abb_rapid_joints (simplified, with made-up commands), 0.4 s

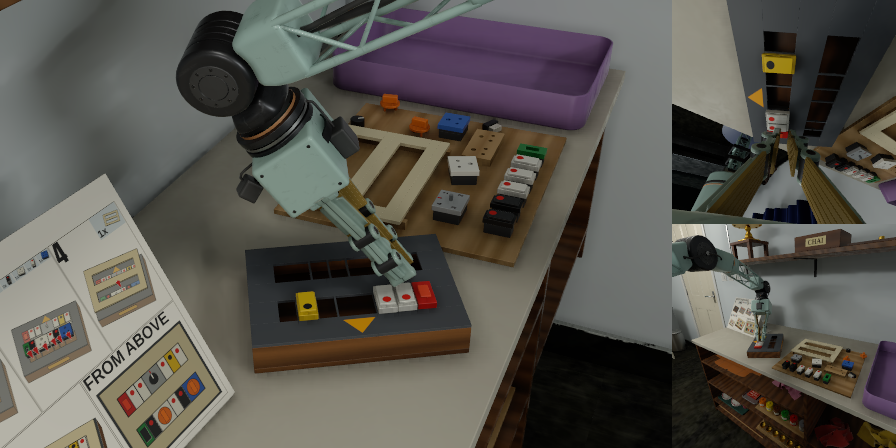R joints -10 73 45 -12 95 -15, 921 93 98, -48 -29 -83, 47 -88 4, 15. Torso joints 175. Base. Camera 614 936 758, 35 -75 -56, -91 -41 -1
MoveAbsJ [-10.3,72.7,44.8,-11.5,95.0,-14.7], v10, fine, tool0;
g_MoveTo 15.0;
Set_torso [175.5];
Set_base [0.0,0.0,0.0];

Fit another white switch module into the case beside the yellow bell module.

MoveAbsJ [-2.7,63.2,63.3,-8.3,77.3,7.9], v300, fine, tool0;
g_MoveTo 59.0;
Set_base [0.0,0.1,0.0];
